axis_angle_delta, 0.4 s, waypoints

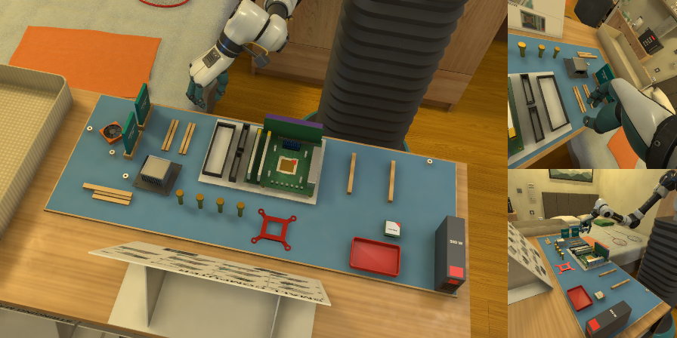R 484 -442 130, -1 0 -100, 65 -76 0, 26, tips 15 27 125, 23 67 126, 6 68 125, -10 40 66, -21 39 59. Base. Camera 1311 -213 1113, -55 -7 -83, -20 98 5

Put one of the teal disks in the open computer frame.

position: 0.2 -10.9 0.4; rotation: 0.00 0.00 -1.00 25.9; gripper: 2.6; thumb: 0.0 0.0 0.0; index: 0.0 0.0 0.0; middle: 0.0 0.0 0.0; ring: 0.0 0.0 0.0; little: 0.0 0.0 0.0
base: 0.0 0.0 0.0
